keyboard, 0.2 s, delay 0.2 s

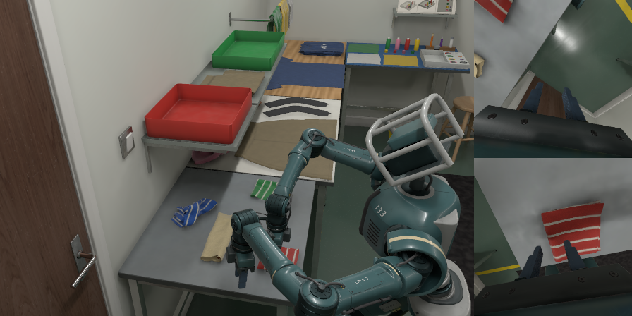R 105 1027 1093, 1 100 0, 24 0 97, 42. L -14 955 923, -8 100 -2, 21 0 -98, 39. Base. Camera 1095, -1 51 86, 100 3 0

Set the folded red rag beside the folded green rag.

R> f4
